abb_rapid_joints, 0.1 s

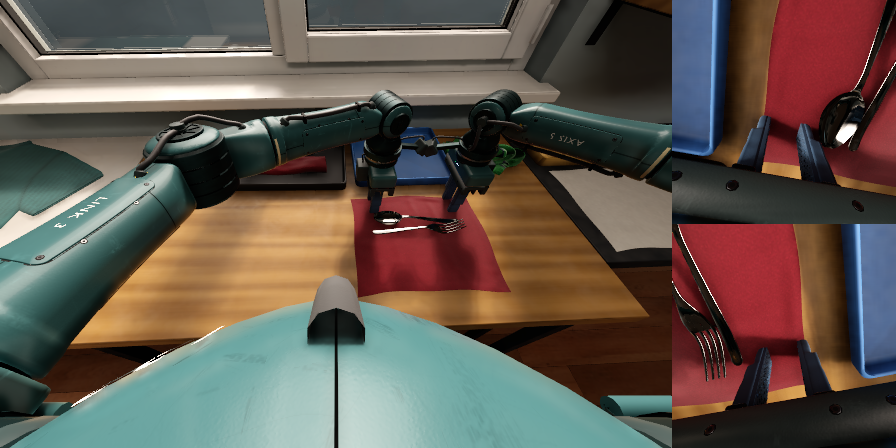R joints 84 48 -93 89 -94 83 -51, 507 -265 13, 0 -1 -100, 100 3 0, 30. L joints 80 -7 -87 56 80 -88 -25, 504 -86 13, 0 0 -100, -100 -3 0, 30. Torso joints 311. Base. Head 0 52. Camera 104 0 433, 62 0 -78, 0 -100 0
T_ROB_R: MoveAbsJ [83.8,47.7,-92.8,88.6,-94.1,82.9,-50.6], vmax, fine, tool0;
T_ROB_R: g_MoveTo 29.5;
T_ROB_L: MoveAbsJ [80.2,-6.8,-87.3,56.3,79.7,-87.8,-25.0], vmax, fine, tool0;
T_ROB_L: g_MoveTo 29.7;
Set_torso [311.5];
Set_base [0.0,0.0,0.0];
Set_head [0.0,51.5];

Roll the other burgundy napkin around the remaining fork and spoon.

T_ROB_R: MoveAbsJ [83.6,47.5,-92.9,88.2,-94.1,82.9,-50.8], vmax, fine, tool0;
T_ROB_L: MoveAbsJ [80.0,-7.0,-87.3,55.9,79.7,-87.8,-25.2], vmax, fine, tool0;
Set_base [-0.1,0.0,0.0];
